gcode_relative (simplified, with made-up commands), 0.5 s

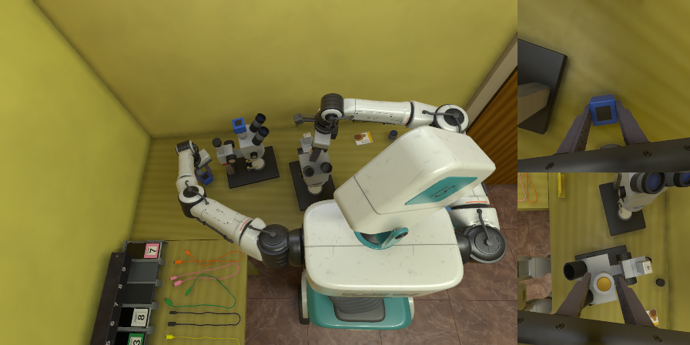R 418 117 300, 5 18 -98, 98 -18 1, 50. L 470 608 33, 0 0 -100, -63 77 0, 45. Base. Camera -135 156 1240, 45 15 -88, 2 -99 -16

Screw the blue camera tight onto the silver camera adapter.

T2 G91 G1 X0.5 Y0.1 Z25.6 A0.0 B0.0 C0.0 S34.6
